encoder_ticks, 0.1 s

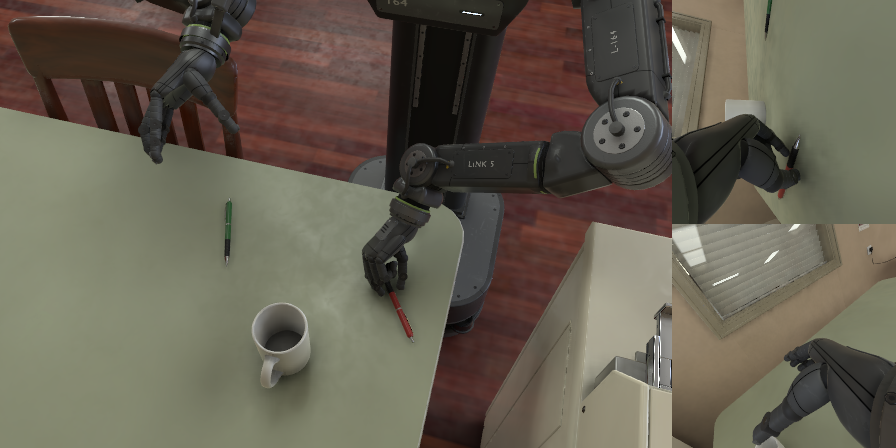R joints 36 71 -31 143 23 -72 142, 503 -233 1083, 72 57 -40, 61 -79 -4, 81, tips 13 -10 103, 18 89 104, 3 90 105, -11 90 102, -24 88 86. L joints 79 18 -126 110 6 -70 61, 469 20 760, 51 36 -78, -57 82 0, 10, tips 13 -23 105, 13 -56 106, 5 -36 62, -8 -34 55, -18 -33 50. Torso joints 686. Camera 930 98 1652, -52 -18 -83, -29 96 -3
2461,2860,1690,3675,2311,1229,3669,81,13,-10,103,18,89,104,3,90,105,-11,90,102,-24,88,86,2943,2253,614,3299,2118,1255,2746,10,13,-23,105,13,-56,106,5,-36,62,-8,-34,55,-18,-33,50,686

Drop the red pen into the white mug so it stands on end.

2461,2860,1690,3675,2312,1229,3669,81,13,-10,103,18,89,104,3,90,105,-11,90,102,-24,88,86,2943,2253,614,3299,2118,1256,2746,4,13,-27,105,13,-50,106,5,-36,62,-8,-34,55,-18,-33,50,686
